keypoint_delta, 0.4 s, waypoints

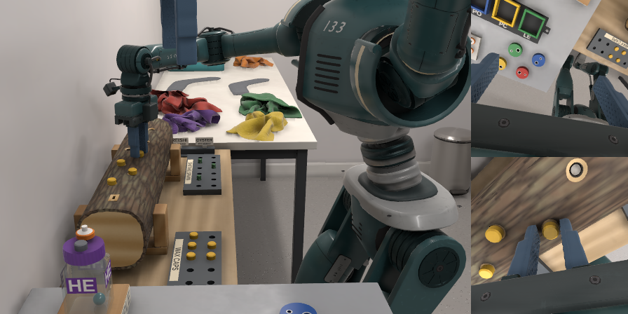R -224 408 1188, -1 100 0, 38 1 93, 25. L -66 89 627, 0 100 0, -24 0 97, 110. Base. Camera 571, 0 34 94, 100 0 0

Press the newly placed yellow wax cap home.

R501483500509500523491499476 L500500500 B500500500
